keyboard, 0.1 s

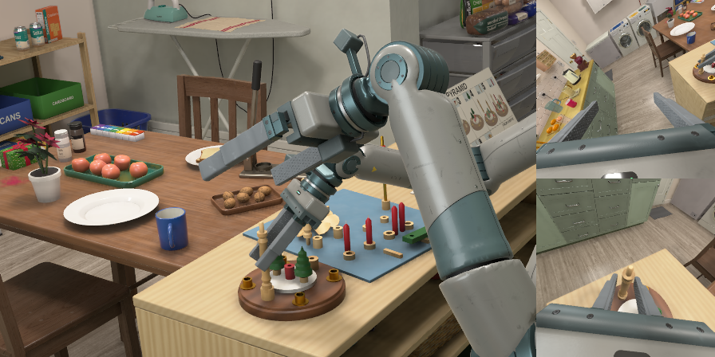R -81 759 1606, -68 71 -18, -27 0 96, 38. L -60 385 1077, -76 52 40, 61 36 70, 128. Base. Camera 876, -3 35 94, 100 9 0

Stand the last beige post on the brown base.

R> d1 r1
